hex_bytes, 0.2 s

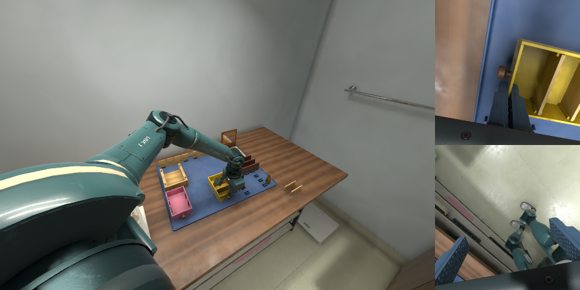R 432 204 -7, 0 100 -1, 0 -1 -100, 110. L 67 592 480, 0 100 0, -44 0 90, 2. Base. Head 40 34. Camera 624, 0 56 83, 100 0 0

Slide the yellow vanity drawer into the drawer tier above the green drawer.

8008008008008008000007FF7FF7F6800800800FFF800800800800800
